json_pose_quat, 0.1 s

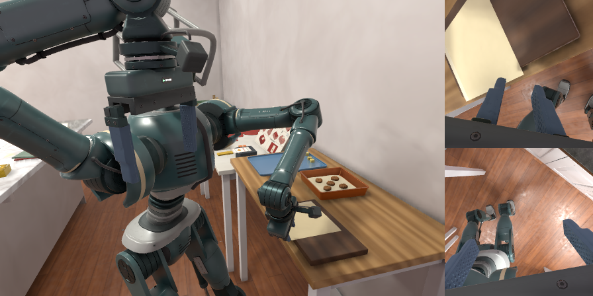R 294 -295 432, 0 0 -100, 0 -100 0, 110. L 364 88 71, 1 54 -84, -2 -84 -54, 35. Base. Camera 552 -542 563, -51 79 -33, 85 52 -5
{"right": {"position": [0.294, -0.295, 0.432], "rotation": [0.000, -1.000, 0.001, -0.001], "gripper": 0.110}, "left": {"position": [0.364, 0.088, 0.071], "rotation": [0.283, -0.959, 0.012, -0.004], "gripper": 0.035}, "base": [0.000, 0.000, 0.000]}

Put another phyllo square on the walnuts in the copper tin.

{"left": {"position": [0.364, 0.102, 0.051], "rotation": [0.283, -0.959, 0.013, -0.003]}}
